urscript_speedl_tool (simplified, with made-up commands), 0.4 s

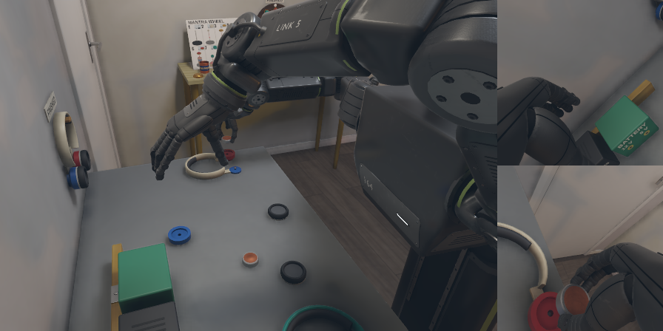R -71 510 1035, -4 100 -5, -81 0 58, 31, tips 13 17 104, 20 60 105, 5 61 105, -9 36 47, -19 35 43. L -88 279 473, 0 100 0, 97 0 23, 81, tips 13 10 103, 18 -89 104, 3 -90 105, -11 -90 102, -24 -88 86. Base. Camera 587, 0 51 86, 100 0 0

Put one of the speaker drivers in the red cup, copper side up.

right: speedl(in_tool([0.002, -0.001, 0.055, 0.00, 0.00, 0.00]), a=5)
right: rq_move(204)
right: set_thumb([0.000, 0.000, 0.000])
right: set_index([0.000, 0.000, 0.000])
right: set_middle([0.000, 0.000, 0.000])
right: set_ring([0.000, 0.000, 0.000])
right: set_little([0.000, 0.000, 0.000])
left: speedl(in_tool([0.000, 0.000, 0.000, 0.00, 0.00, 0.00]), a=5)
left: rq_move(0)
left: set_thumb([0.000, 0.000, 0.000])
left: set_index([0.000, 0.000, 0.000])
left: set_middle([0.000, 0.000, 0.000])
left: set_ring([0.000, 0.000, 0.000])
left: set_little([0.000, 0.000, 0.000])
set_base([0.000, 0.000, 0.000])
